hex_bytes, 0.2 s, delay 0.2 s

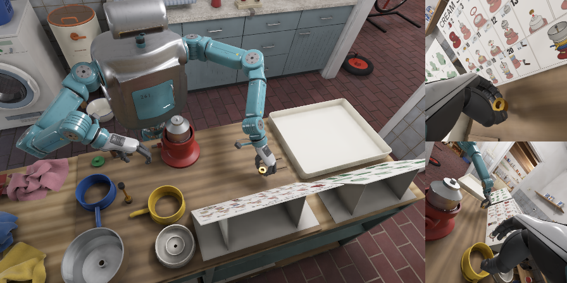R -232 712 468, 17 99 -1, 98 -17 -7, 58, tips 15 11 124, 24 83 125, 6 84 126. L 256 909 559, 0 100 0, -73 0 68, 25, tips 15 -26 124, 24 -66 125, 6 -67 125. Base. Camera 1767, 3 79 61, 100 -4 0

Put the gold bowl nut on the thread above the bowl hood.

80080080080080080063F8008008008008008008008008008D89A266D7F67FB908E44800800800800800800800800800800800800
